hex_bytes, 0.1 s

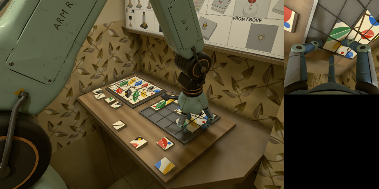R 137 448 523, 8 98 15, 78 -16 61, 57, tips 0 -36 147, 31 18 146, -32 18 147. Base. Camera 1294, -5 51 86, 100 9 0

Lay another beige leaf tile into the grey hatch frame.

7F27B37B080D7F773D99A800800800800800800800800800800800800
